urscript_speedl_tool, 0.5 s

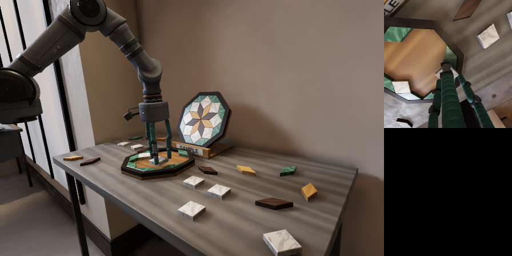R -135 255 733, 1 100 0, 80 -1 -60, 58. Base. Camera 317, -1 21 98, 100 6 0

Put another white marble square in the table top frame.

speedl(in_tool([0.001, -0.007, 0.010, -0.01, 0.01, 0.02]), a=5)
rq_move(146)
set_base([0.000, 0.000, 0.000])
